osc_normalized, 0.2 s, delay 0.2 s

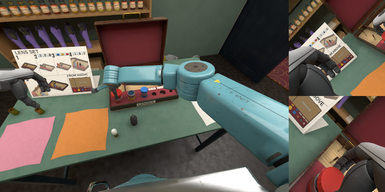R 562 91 117, 0 0 -100, 99 14 0, 52, tips 15 12 125, 21 78 126, 4 79 125. L 415 307 293, 0 0 -100, -100 1 0, 56, tips 15 -11 125, 21 -82 125, 4 -82 125. Base. Head -8 50. Camera 123 -11 584, 64 -9 -77, -14 -99 0

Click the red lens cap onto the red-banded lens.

[0.002, 0.000, -0.003, 0.000, 0.000, 0.000, 0.22, 0.000, 0.000, 0.000, 0.000, 0.000, 0.000, 0.000, 0.000, 0.000, 0.000, 0.000, 0.000, 0.000, 0.000, 0.000, -0.18, 0.000, 0.000, 0.000, 0.000, 0.000, 0.000, 0.000, 0.000, 0.000, 0.000, 0.000, 0.000, 0.000, 0.000]
